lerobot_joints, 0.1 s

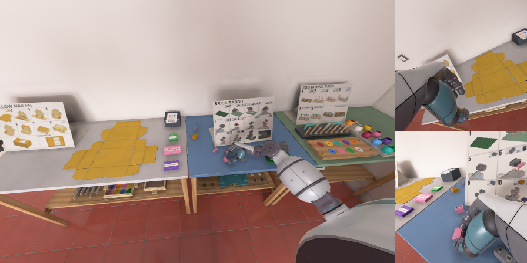R joints 9 42 4 99 86 -53 0, 572 -358 19, -3 71 -71, 100 4 0, 13, tips 22 34 153, 23 80 155, 9 54 89. L joints 119 90 -92 121 75 -66 34, 589 478 393, 1 0 -100, -100 0 -1, 36, tips 21 -30 154, 30 -86 154, 5 -87 154. Torso joints 514. Base. Camera 169 -26 711, 69 -23 -69, -32 -95 0
{"right_j1.pos": 8.7, "right_j2.pos": 41.6, "right_j3.pos": 4.2, "right_j4.pos": 98.8, "right_j5.pos": 86.5, "right_j6.pos": -53.0, "right_j7.pos": 0.3, "right_grip.pos": 11, "right_thumb_x.pos": 22.0, "right_thumb_y.pos": 34.0, "right_thumb_z.pos": 152.8, "right_index_x.pos": 23.1, "right_index_y.pos": 79.8, "right_index_z.pos": 154.7, "right_middle_x.pos": 8.9, "right_middle_y.pos": 53.9, "right_middle_z.pos": 88.9, "left_j1.pos": 119.0, "left_j2.pos": 90.4, "left_j3.pos": -91.7, "left_j4.pos": 120.5, "left_j5.pos": 74.9, "left_j6.pos": -65.9, "left_j7.pos": 33.6, "left_grip.pos": 30, "left_thumb_x.pos": 20.7, "left_thumb_y.pos": -30.2, "left_thumb_z.pos": 153.6, "left_index_x.pos": 29.9, "left_index_y.pos": -86.0, "left_index_z.pos": 154.3, "left_middle_x.pos": 5.4, "left_middle_y.pos": -86.6, "left_middle_z.pos": 154.2, "t1.pos": 514.4, "forward.pos": 0.0, "left.pos": 0.0, "turn_left.pos": 0.0}

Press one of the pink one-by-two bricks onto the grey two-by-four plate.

{"right_j1.pos": 8.7, "right_j2.pos": 41.6, "right_j3.pos": 4.3, "right_j4.pos": 98.8, "right_j5.pos": 86.5, "right_j6.pos": -52.9, "right_j7.pos": 0.1, "right_grip.pos": 0, "right_thumb_x.pos": 23.0, "right_thumb_y.pos": 53.0, "right_thumb_z.pos": 147.8, "right_index_x.pos": 26.1, "right_index_y.pos": 60.8, "right_index_z.pos": 148.7, "right_middle_x.pos": 8.9, "right_middle_y.pos": 53.9, "right_middle_z.pos": 84.9, "left_j1.pos": 119.0, "left_j2.pos": 90.4, "left_j3.pos": -91.7, "left_j4.pos": 120.5, "left_j5.pos": 74.9, "left_j6.pos": -65.9, "left_j7.pos": 33.6, "left_grip.pos": 30, "left_thumb_x.pos": 20.8, "left_thumb_y.pos": -30.2, "left_thumb_z.pos": 153.7, "left_index_x.pos": 29.9, "left_index_y.pos": -86.8, "left_index_z.pos": 154.3, "left_middle_x.pos": 5.4, "left_middle_y.pos": -86.6, "left_middle_z.pos": 154.1, "t1.pos": 514.4, "forward.pos": 0.0, "left.pos": 0.0, "turn_left.pos": 0.0}
